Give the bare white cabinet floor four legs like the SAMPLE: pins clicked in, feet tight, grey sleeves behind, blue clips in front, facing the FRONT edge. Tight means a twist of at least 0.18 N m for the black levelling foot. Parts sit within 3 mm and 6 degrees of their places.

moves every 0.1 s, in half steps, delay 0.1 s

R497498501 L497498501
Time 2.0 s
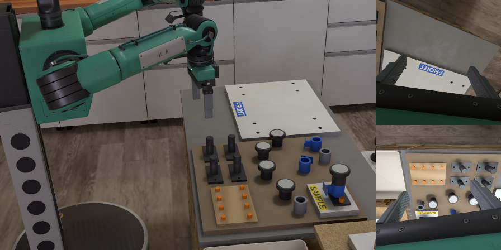C529 R502657555500600500475500597110e423613507 L499668689500600501475499597110e454627769

B501499497
B504496488
B508493476
B512489464
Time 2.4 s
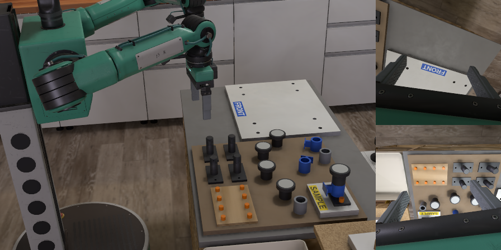C529 R501657551500600500478500598110e422613506 L501667685500600501478499597110e456627767

B516485454
B519482445
B521480437
B523478430
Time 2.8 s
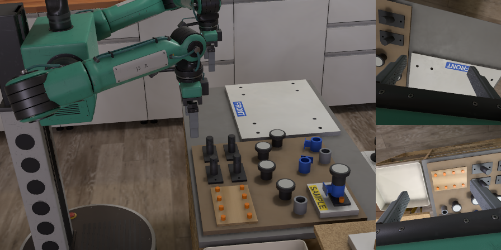C529 R493657527499600500493500600110e409613495 L513668659500600501492499600110e479627749

B525476425
B525475423
B525474423
B524475425
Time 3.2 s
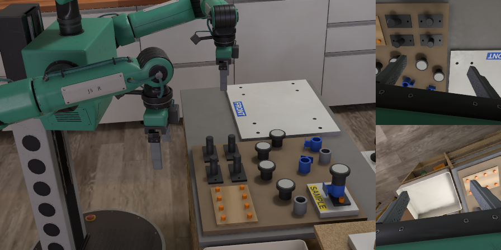C529 R474657494499600500515500599110e386614482 L523668618500600501515499599110e509627715

R495496504 B523477428
B522479434
L499498506 B520481441
B517484450
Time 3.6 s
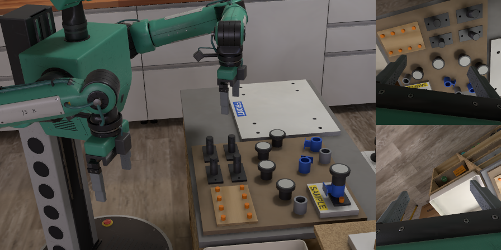C529 R449657468500600500536500593110e360614474 L523668579501600501536499593110e531627675

B513487459
B510491471
B506495483
hold
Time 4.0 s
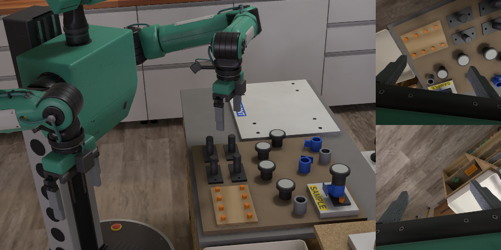C529 R434657456500600501546500589110e344614473 L520668558501600501546499589110e540627650

hold
hold
hold
hold
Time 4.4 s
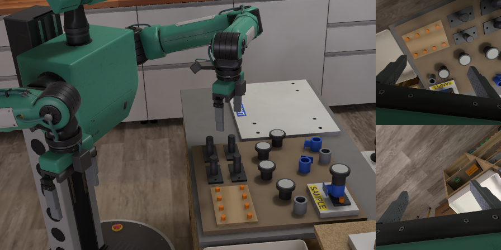C529 R434657456500600500546500589110e343613473 L521668558501600500546499589110e540627648

hold
hold
hold
L502498526500496500460
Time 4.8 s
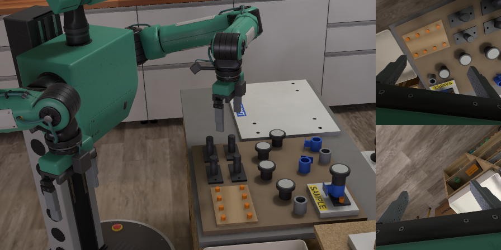C529 R434657456500600500546500589110e343613473 L521668558501600501546499589110e540627647

L504498550500490500460
L508498576500486500460
L510498593500484500472
L513498604499482502500
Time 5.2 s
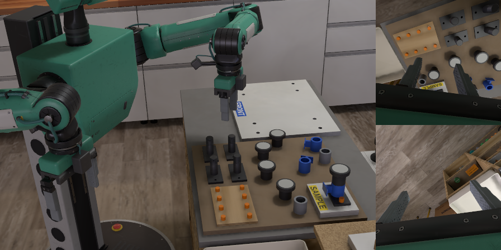C529 R434657456500600500546500589110e343613473 L522668570501600501539499592049e542628657

L513502608499480502500
L511514607500478500500e494512606
L511530604502478501500e488516603
L509550594502480501500
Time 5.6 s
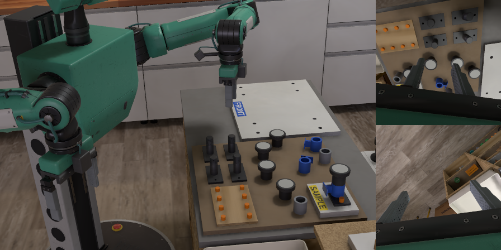C529 R434657456500600500546500589110e343614473 L525670592501600500524500597049e542630680

L510570581500480500500
L507584566500480500500
L505592553500480500500
L503592536502482501500
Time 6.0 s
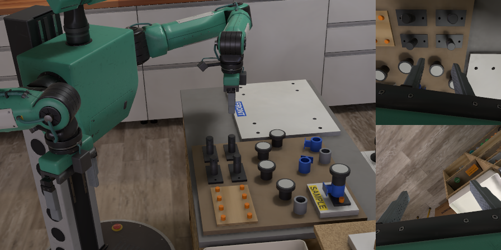C529 R434657456500600500546500589110e343614473 L527686608500600500509500600049e538639699

L502584522500482500500e494534524
L499566511500486500500
L498546508500492500500
L498524503500496500500
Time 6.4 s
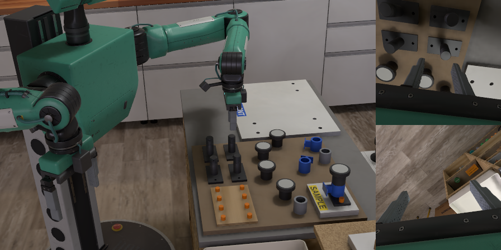C529 R434657456500600500546500589110e343613473 L527703612500600500497500600049e537647705

hold
hold
L499498502
hold
hold
hold
L498498503
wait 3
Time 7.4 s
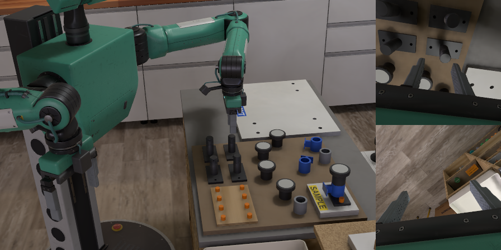C529 R434657456500600500546500589110e343613473 L527705613500600500496500600049e537648705

L500526516500498500500
L499552527
L498566524497496501500
L499566513
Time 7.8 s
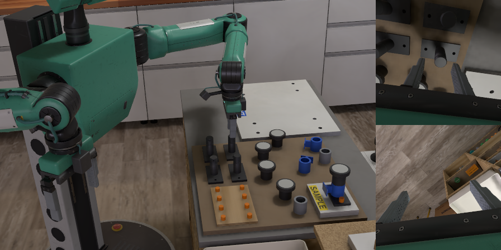C529 R434657456500600500546500589110e343613473 L527713616500600500495500600049e535651708

L500554504500498500500
L498536499
L497518501
hold
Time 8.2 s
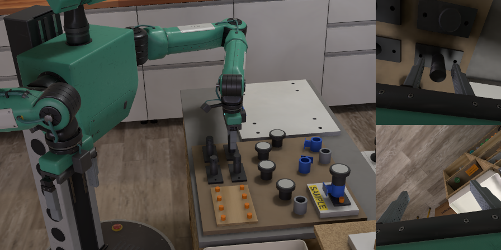C529 R434657456500600500546500589110e343613473 L527723617500600500494500600049e535656709

hold
hold
L499500502500500500465
hold
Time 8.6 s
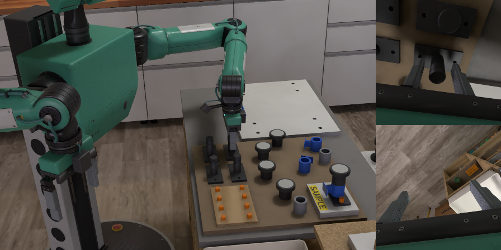C529 R434657456500600500546500589110e343613473 L527724617500600500494500600049e535657709

hold
L499498502
L499494502
L501478503e501486503
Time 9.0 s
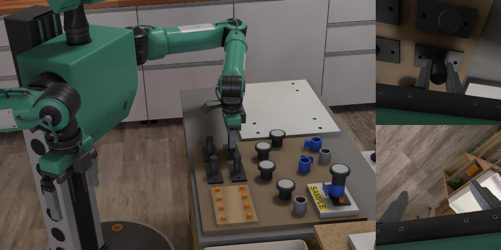C529 R434657456500600500546500589110e343613473 L527724617500600500494500600024e535657709

L503460511e497476514
L510454540e481474542
L516460571
L521470590
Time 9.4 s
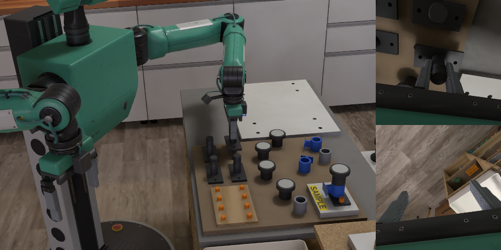C529 R434657456500600500546500589110e343614473 L529716622500600500494500600024e533653713

L525478599
L526486601500502500500
L526488601
L525490603501500498500
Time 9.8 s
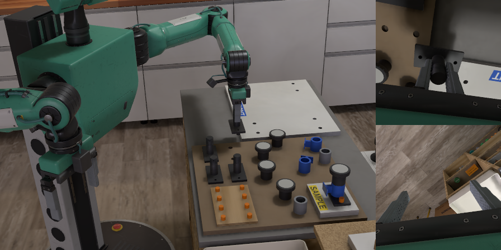C529 R434657456500600500546500589110e343614473 L534712644499600499495501600024e519651733

L527492604
L528494602
L526496601
L526496601
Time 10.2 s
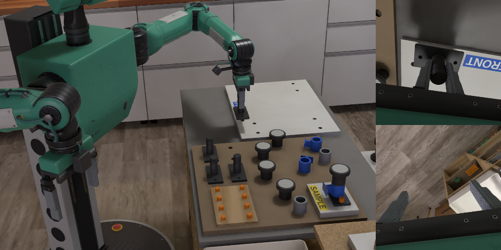C529 R434657456500600500546500589110e343614473 L540711666500600499494501600024e502650749

L526498601
L526498601501502498500
L526498601
Re503496499 L526500601e447504521
